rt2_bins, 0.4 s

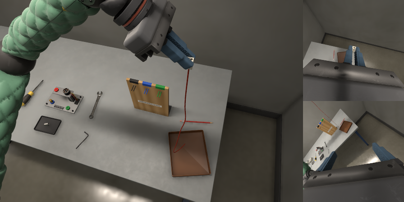R 747 -86 438, 17 78 -60, 80 -46 -37, 110. L 743 599 723, 71 -8 -70, -12 -99 0, 9. Camera 745 319 1038, -15 49 -86, 98 17 -7

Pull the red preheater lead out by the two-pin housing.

0 128 128 128 128 128 128 0 128 128 128 128 128 128 255
